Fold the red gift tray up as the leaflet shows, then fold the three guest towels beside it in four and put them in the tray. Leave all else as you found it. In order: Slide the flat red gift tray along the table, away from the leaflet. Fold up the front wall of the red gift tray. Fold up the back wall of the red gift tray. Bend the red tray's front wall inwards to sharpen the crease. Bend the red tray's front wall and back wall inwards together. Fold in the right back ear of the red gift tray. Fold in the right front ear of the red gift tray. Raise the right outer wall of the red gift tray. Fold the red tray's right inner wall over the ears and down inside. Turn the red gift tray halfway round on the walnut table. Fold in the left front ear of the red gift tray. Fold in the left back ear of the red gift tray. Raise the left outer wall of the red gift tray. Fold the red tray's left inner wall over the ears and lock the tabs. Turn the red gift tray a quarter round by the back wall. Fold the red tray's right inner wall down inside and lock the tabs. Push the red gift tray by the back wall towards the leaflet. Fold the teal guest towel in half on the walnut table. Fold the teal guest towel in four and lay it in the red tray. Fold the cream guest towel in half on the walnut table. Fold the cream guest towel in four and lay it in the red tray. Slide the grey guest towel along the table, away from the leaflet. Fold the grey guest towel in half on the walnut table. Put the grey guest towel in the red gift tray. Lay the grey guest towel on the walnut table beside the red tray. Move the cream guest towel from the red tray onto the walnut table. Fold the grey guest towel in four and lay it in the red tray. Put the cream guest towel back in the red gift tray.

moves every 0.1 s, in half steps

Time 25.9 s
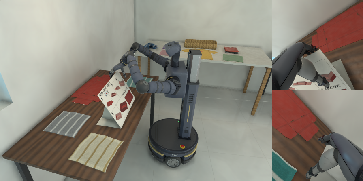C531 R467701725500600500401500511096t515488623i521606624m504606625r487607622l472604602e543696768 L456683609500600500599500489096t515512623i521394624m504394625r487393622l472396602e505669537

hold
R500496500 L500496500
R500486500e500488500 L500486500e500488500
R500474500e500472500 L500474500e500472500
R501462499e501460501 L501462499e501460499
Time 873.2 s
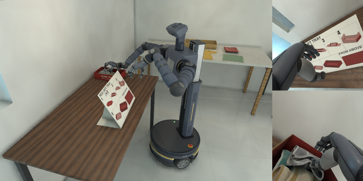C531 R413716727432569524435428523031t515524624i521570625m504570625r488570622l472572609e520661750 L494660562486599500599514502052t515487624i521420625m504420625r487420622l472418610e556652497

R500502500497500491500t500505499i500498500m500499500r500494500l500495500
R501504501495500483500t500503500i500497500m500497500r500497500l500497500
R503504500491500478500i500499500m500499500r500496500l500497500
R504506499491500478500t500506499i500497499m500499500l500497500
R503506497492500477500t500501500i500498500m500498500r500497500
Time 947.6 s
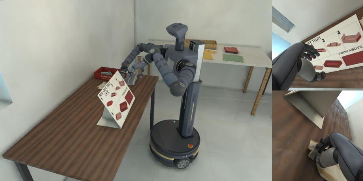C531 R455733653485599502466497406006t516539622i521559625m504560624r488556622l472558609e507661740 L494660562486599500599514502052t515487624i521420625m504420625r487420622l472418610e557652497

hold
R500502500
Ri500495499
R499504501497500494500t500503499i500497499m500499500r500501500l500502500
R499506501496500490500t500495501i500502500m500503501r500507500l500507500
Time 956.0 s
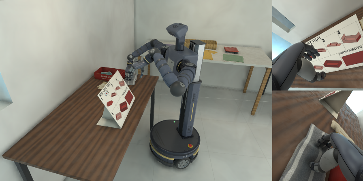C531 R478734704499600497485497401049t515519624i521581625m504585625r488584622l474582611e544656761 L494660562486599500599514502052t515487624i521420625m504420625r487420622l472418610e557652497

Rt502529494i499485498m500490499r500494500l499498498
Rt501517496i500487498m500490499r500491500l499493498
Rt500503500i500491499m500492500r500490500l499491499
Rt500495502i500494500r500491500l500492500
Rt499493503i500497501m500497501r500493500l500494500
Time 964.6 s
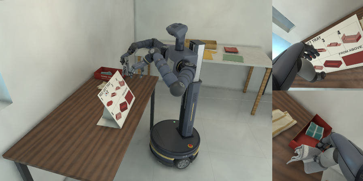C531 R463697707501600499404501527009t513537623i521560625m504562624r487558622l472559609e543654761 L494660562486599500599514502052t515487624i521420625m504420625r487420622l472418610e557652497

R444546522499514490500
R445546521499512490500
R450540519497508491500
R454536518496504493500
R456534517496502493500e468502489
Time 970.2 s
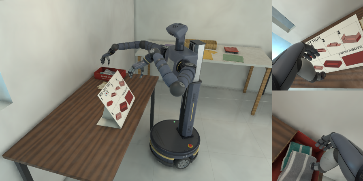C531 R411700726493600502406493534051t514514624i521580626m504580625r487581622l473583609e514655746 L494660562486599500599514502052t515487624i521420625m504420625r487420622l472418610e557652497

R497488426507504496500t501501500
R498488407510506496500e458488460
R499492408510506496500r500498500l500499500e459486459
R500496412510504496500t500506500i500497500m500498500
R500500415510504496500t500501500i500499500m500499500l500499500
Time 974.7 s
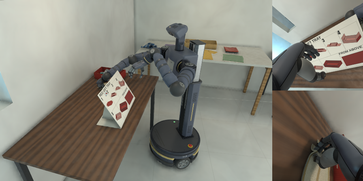C531 R410735653513592536413493549009t516539621i521561624m504565624r488562622l472565609e484671676 L494660562486599500599514502052t515487624i521420625m504420625r487420622l472418610e557652497

R503500500501498501500l500497500
R504500499t501506498i500495499m500497499r500498500
R503500497501500501500t501506498i500494498m500497499r500498500l500498500
R501500499501500501500t501506498l500498500
R501502499m500497500
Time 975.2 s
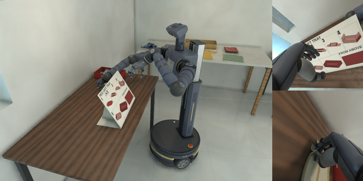C531 R411734652511592537413491548005t516541621i521559624m504562624r488559622l472561609e484671677 L494660562486599500599514502052t515487624i521420625m504420625r487420622l472418610e557652497

R503502500i499494499r500499500
Rl500499500
Rt501507498m500498499r500498500
R500500500i500493498m500497499l500499500
Rt501508498l500499500
Rr500499500l500498500
Ri500492498r500499500
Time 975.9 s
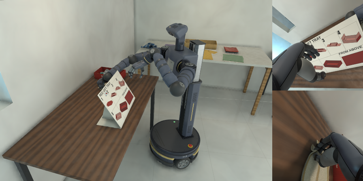C531 R411734652511592537413491548003t515541622i521559625m504560624r488557622l472558609e484671677 L494660562486599500599514502052t515487624i521420625m504420625r487420622l472418610e557652497

R501502499t501508497m500497499
Rr500499500e500494497
Rt501509497i499492497r500498500l500499500
R500502500m500497499
hold
Ri500491497
R501500501m500497499
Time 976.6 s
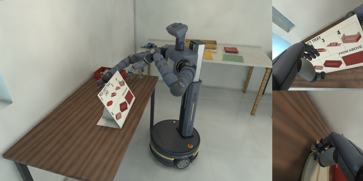C531 R411734652511592537413491548003t515541622i521559625m504560624r488555622l472557609e484670677 L494660562486599500599514502052t515487624i521420625m504420625r487420622l472418610e557651497

R501498501
R501494501
R501490501499500501500m500496499
R501484504497502503500
R504476507494504503500t501510496l500499500
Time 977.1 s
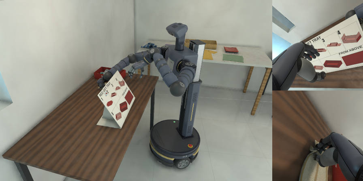C531 R412733652510593536413490549002t516541622i521558625m504559625r488555622l472557609e484669679 L494660562486599500599514502052t515487624i521420625m504420625r487420622l472418610e557651497

R507472513493506504500
R508472514493506504500i499491497r500499500
R509472519491506505500
R510470523490508507500
R513472526488508508500
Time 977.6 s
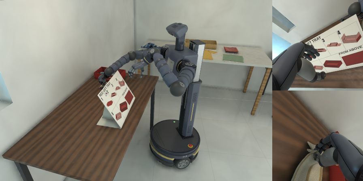C531 R414725656508596529417490554002t515541622i521558625m504558625r488554622l472556609e484665689 L494660562486599500599514502052t515487624i521420625m504420625r487420622l472418610e557651497

R515476527488508508500
R514482530488508508500
R514488530488506508500e509490551
R514494530490504507500
R516496532490504507500
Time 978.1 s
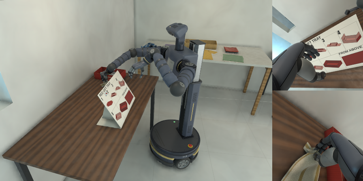C531 R417721664501598518421490560002t515541622i521558625m504558624r488554622l472556609e486663703 L494660562486599500599514502052t515487624i521420625m504420625r487420622l472418610e557651497

R512498524493504507500
hold
R500500503
hold
hold
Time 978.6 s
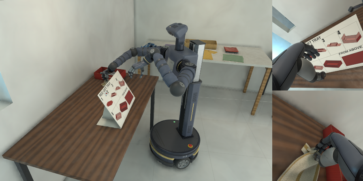C531 R419721667499599515422490562002t515541622i521558625m504558624r488554622l472556609e487663708 L494660562486599500599514502052t515487624i521420625m504420625r487420622l472418610e557651497

R493498490501498499500t501507498i500492498m500498499
R484496480504496496500t501504499i500494498
R480496472506494495500t501503500i500495499m500499500
R481496474506494495500t501502500r500499500l501499500
R484496477507494496500t500501500
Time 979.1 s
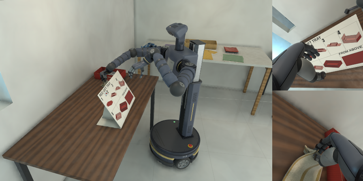C531 R415720662502598518420490559003t515540623i521558626m504559625r488554622l472556609e485663701 L494660562486599500599514502052t515487624i521420625m504420625r487420622l472418610e557651497

R485496478506492497500
R484496477506492497500l500499500
R484498477506494497500i500496499
R485498478507494496500t500501500
R488500481504494496500r500499500
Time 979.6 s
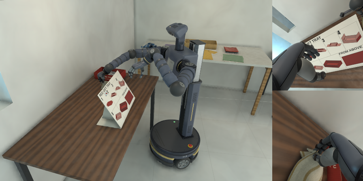C531 R411719656504597524416490553004t515539623i521557626m504558625r488553622l473554609e484662692 L494660562486599500599514502052t515487624i521420625m504420625r487420622l472418610e557651497

R493500487503496497500
R499500496
Rm500499500
hold
Rl500499500
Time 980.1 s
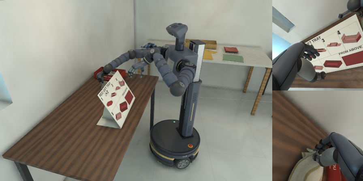C531 R410719655504596526415490551004t515538624i521557626m504557625r488552622l473554609e483662689 L494660562486599500599514502052t515487624i521420625m504420625r487420622l472418610e557651497

hold
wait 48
R506504500507496510500
R510510499512496519500
R513514499515496522500e503504509
R511516500513498520500e503504506
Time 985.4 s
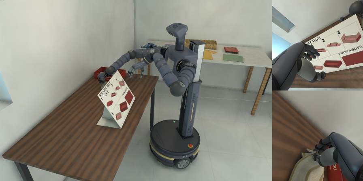C531 R411721655493594532415477548004t515538624i521557626m504557625r488552622l473553609e484663691 L494660562486599500599514502052t515487624i521420625m504420625r487420622l472418610e557651497

R510518502509500516500e501508501
R508520503507502510500
R504520504505502506500
R503520506503504503500
R497520508497506497500
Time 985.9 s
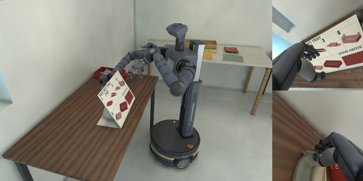C531 R413726656485591538419467547004t515538624i521557626m504557625r488552622l473553609e484666690 L494660562486599500599514502052t515487624i521420625m504420625r487420622l472418610e557652497

R491518508493506493500
R487514509492506488500
R485512511492508488500
R484510512491508487500
R483508511491508487500
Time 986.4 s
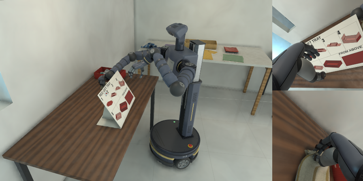C531 R410730659497595532419478555004t515538624i521556626m504557625r488552622l473553609e484668688 L494660562486599500599514502052t515487624i521420625m504420625r487420622l472418610e557652497

R480506513489508488500t501503499
R481504512490508490500
R490502510495506494500
hold
R500498500500500500500
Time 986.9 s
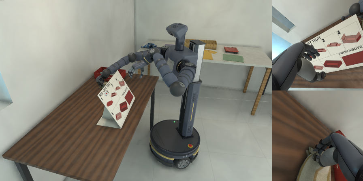C531 R407731661506596526421488560004t515538624i521556625m504557625r488552622l473553609e484669685 L494660562486599500599514502052t515487624i521420625m504420625r487420622l472418610e557652497

hold
hold
R501488501497500500500t501505499i499497499m500499500
R504476504494498500500t501509497i499494498m500498499
R505468506494498500500t502510497m501497499
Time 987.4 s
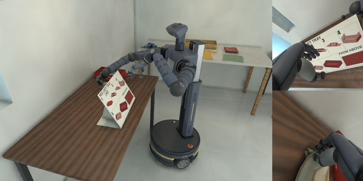C531 R407729661506597524421489560003t514539624i521556625m504557625r488552622l473553609e484667687 L494660562486599500599514502052t515487624i521420625m504420625r487420622l472418610e557652497

R507470507494500500500t502510497r500499500
R507468507492500500500i500494498
R507468510490498501500e503476538
R509468513490498501500i500493498
R509468516490500501500
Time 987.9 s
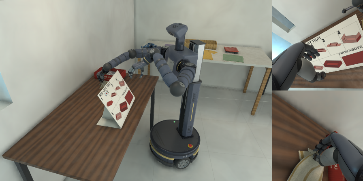C531 R409720663505598517420493560002t515539624i521556625m505556625r488551622l473553609e484662696 L494660562486599500599514502052t515487624i521420625m504420625r487420622l472418610e557651497

R509468519490500501500l500499500
R509470519490500501500t501511496
R509472519489500502500
R509474519488500505500
R511474520488500505500
